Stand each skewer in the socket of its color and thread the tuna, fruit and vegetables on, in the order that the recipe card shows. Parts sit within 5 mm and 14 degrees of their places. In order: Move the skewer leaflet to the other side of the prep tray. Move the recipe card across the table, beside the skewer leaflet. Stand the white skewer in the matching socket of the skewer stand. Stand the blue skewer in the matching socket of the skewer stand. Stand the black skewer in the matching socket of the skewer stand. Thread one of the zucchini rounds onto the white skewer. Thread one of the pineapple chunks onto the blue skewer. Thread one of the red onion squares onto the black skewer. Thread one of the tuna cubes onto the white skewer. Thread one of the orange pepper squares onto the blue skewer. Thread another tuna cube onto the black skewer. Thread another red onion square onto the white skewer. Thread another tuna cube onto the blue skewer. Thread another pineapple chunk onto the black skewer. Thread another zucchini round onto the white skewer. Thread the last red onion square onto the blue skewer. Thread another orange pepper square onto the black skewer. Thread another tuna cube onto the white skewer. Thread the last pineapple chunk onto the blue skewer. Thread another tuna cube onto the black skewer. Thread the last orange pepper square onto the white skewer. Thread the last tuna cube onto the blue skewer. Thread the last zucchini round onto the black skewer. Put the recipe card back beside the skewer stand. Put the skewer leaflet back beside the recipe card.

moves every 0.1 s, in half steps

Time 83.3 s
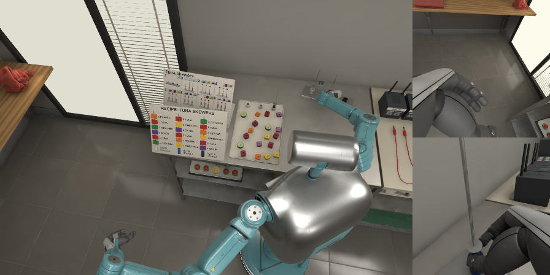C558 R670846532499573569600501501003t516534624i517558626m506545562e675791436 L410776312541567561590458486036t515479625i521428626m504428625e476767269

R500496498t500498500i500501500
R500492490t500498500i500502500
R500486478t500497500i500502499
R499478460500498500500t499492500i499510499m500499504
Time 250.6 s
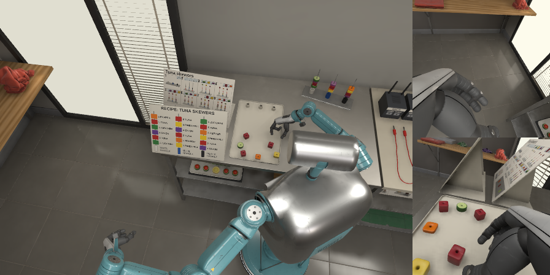C558 R580841456480589459411501545026t515519624i515575625m507544574e664817421 L410776312541567561590458486036t515479625i521428626m504428625e476767269

R484510491
hold
hold
hold
R485512486
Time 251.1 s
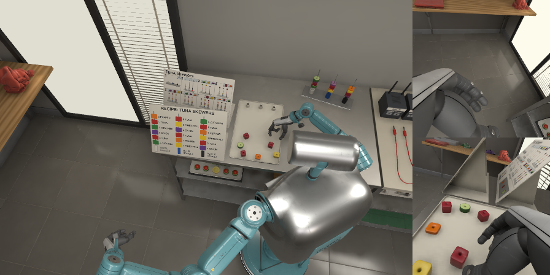C558 R579842456480589459410500543026t515519624i515575625m507544574e663818422 L410776312541567561590458486036t515479625i521428626m504428625e476767269

R473526472502502500500e484522480
R471532473
R478532480
R488534490
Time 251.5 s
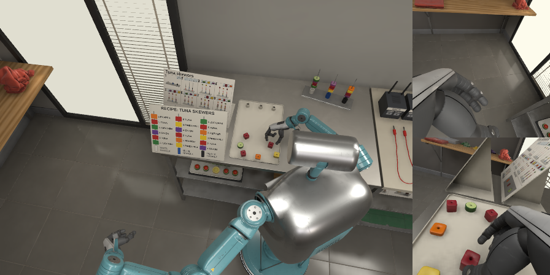C558 R573848451480589460410500544026t515519624i515575625m507544574e660822418 L410776312541567561590458486036t515479625i521428626m504428625e476767269

R497534496t500503500i500498500
R502528500t500509500i500492500
R500522500t500512500i500489500
R500512500t500502500i500498500
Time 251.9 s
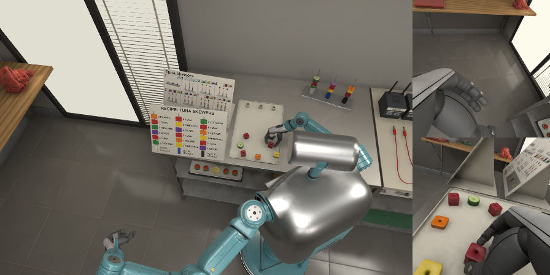C558 R573854450480589460410500544015t515526625i515568625m507544574e660823416 L410776312541567561590458486036t515479625i521428626m504428625e476767269

Rt501506499i501495499m500500499
Rt501510497i501491497m500500497
Rt501513497i501488497
Rm500500497
